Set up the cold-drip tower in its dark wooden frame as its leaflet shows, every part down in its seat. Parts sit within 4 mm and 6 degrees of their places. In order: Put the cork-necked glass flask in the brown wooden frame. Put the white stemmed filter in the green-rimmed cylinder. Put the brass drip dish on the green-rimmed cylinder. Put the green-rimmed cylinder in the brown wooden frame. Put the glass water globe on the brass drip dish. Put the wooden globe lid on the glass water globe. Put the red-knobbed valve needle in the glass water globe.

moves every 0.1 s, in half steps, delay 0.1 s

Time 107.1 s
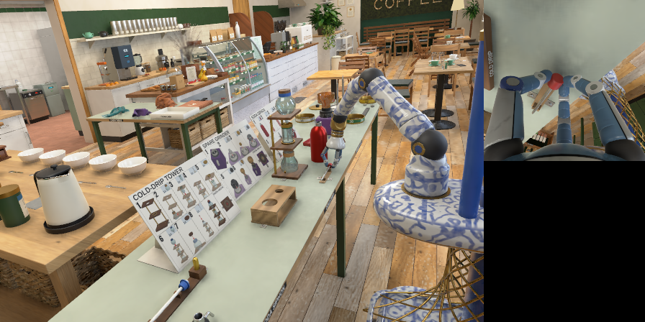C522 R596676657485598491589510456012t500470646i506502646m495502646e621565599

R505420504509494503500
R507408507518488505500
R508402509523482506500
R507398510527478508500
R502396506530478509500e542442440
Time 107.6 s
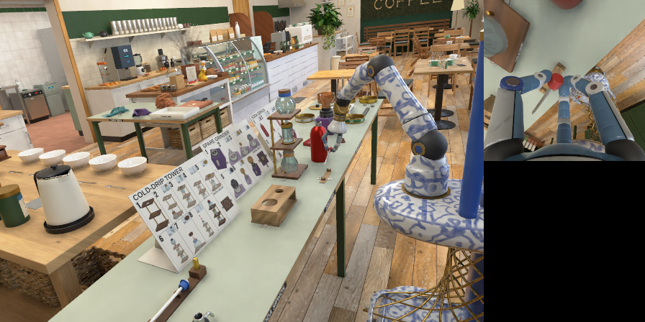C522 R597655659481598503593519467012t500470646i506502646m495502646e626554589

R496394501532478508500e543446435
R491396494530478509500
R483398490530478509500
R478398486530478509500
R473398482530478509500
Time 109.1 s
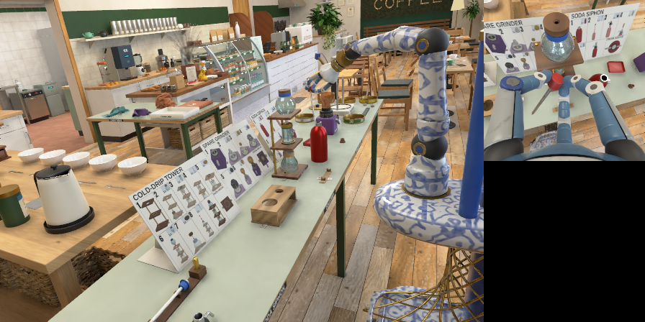C522 R571575646441562552580534549012t500470646i506502646m495502646e649532543

R439412481531478510500
R441416487531478510500
R443418495532478512500
R446422505532478512500
R449424517532480512500
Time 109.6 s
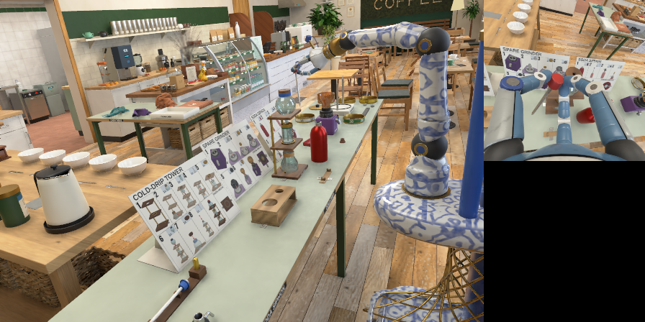C522 R555553642426541553565523572012t500470646i506502646m495502646e649532542

R454430536531480510500
R462438552531480510500
R476448569531480510500
R486456577528482510500
R494468567521486510500
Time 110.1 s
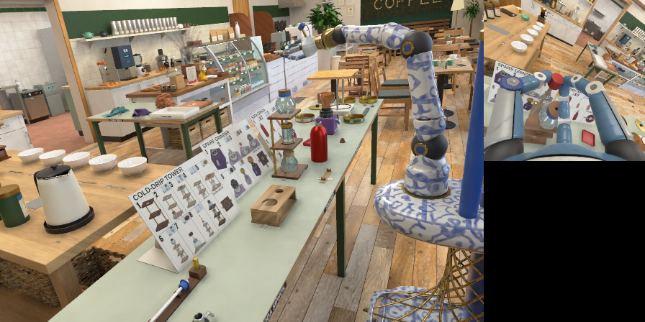C522 R545536654415522548550506587012t500470646i506502646m495502646e641534554

R499482549514492507500
R502492525
hold
hold
hold
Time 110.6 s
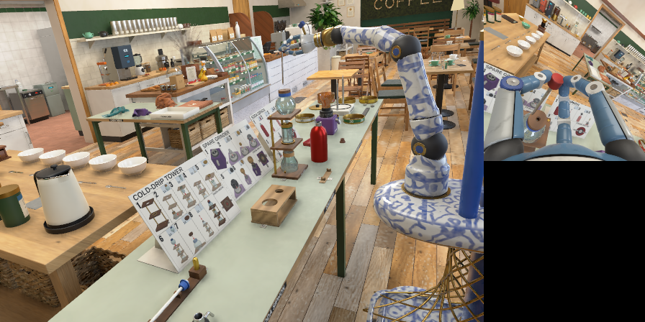C522 R544532663412515545545500589012t500470646i506502646m495502646e637537563

R500508517499500498500
R500516532499500496500
R499524534498498494500
R501526526499500496500
R501526516
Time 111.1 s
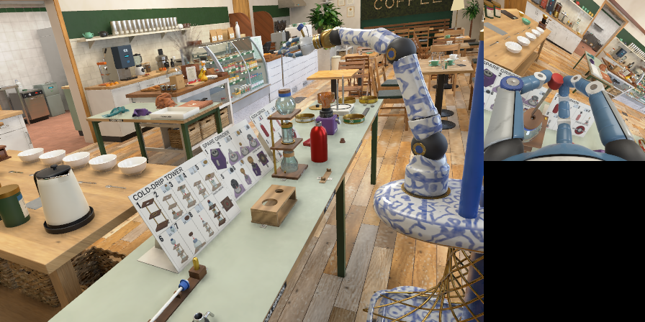C522 R544536668412518544544499590012t500470646i506502646m495502646e635539568

R500530507
R500536500
R499544498
R500554500499500498500
R501560502
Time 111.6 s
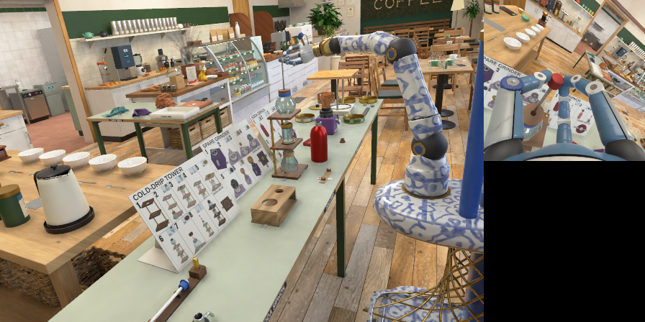C522 R544546669412518544545499589012t500470646i506502646m495502646e635539569

R500560500
R500558500
R501560502
R500558500
R500548500e505504511
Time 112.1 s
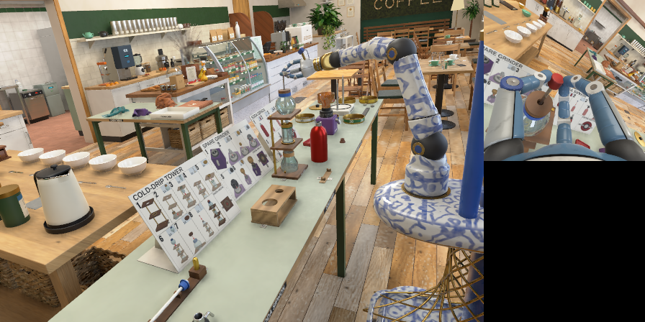C522 R544562670412519544545499589012t500470646i506502646m495502646e636539569

R500536500
R501520502
hold
hold
R500500500
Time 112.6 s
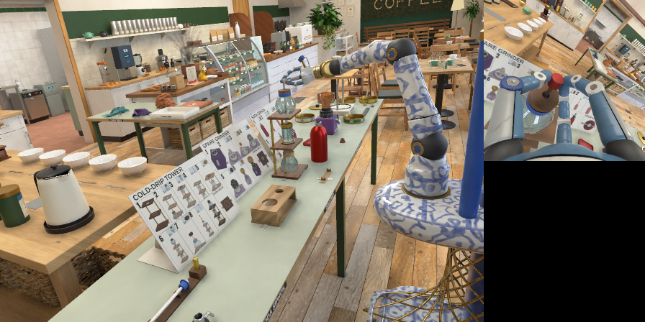C522 R544568670412519544545499589012t500470646i506502646m495502646e637540571

hold
R500508500
R502516499
R502520499
R501518497
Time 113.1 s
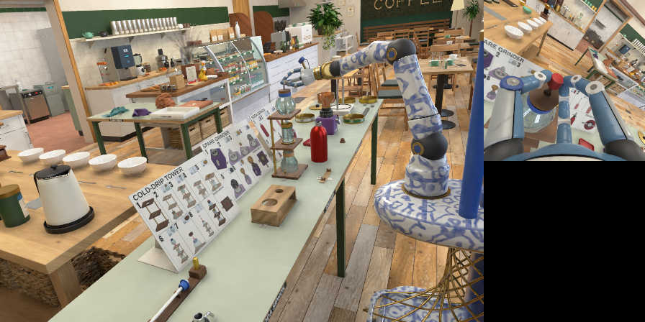C522 R544571669412519544545499589012t500470646i506502646m495502646e637540571

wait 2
R500500500
hold
Rt500513496i484492490m517491489
R500494500t500505499i494497497m506497497
R500486500t500499500i501500500m499500500
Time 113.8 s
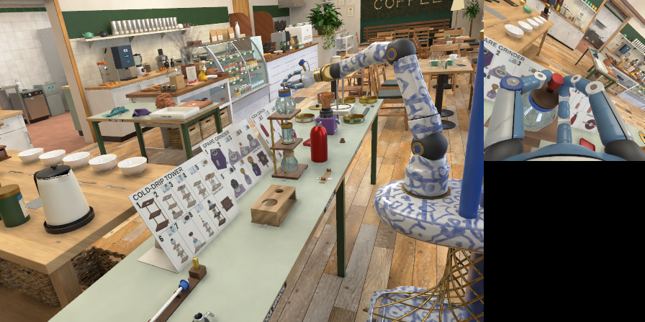C522 R544572669412519544545499589012t500470646i506502646m495502647e636540572

R500478500t500499500i501500500m499500500
R502472499t500499499i501501499m499501499
R503466498t500498499i501501499m498501499
R507462493t500495500i506504499m494503499
R519464485t500488500i516510500m484510499
